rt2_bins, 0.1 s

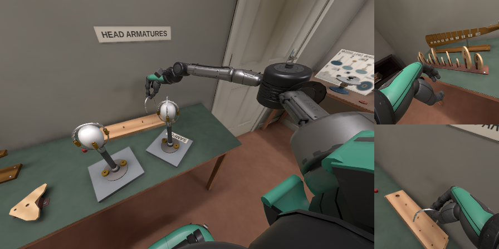R 686 -135 214, 11 37 -92, 89 38 26, 1, tips 14 37 125, 24 51 126, 6 55 125, -10 41 62, -21 40 56. L 280 577 102, 40 -3 -92, -67 -69 -27, 35, tips 15 -22 124, 24 -72 125, 6 -72 126, -10 -40 66, -22 -39 60. Base. Head -27 38. Camera 128 -39 547, 62 -36 -69, -45 -89 5

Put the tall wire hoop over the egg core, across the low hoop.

0 120 138 139 129 127 143 255 128 128 128 128 128 128 128 128 128 128 128 128 128 128 128 128 128 128 128 128 128 163 128 128 128 128 128 128 128 128 128 128 128 128 128 128 128 128 128 128 128 128
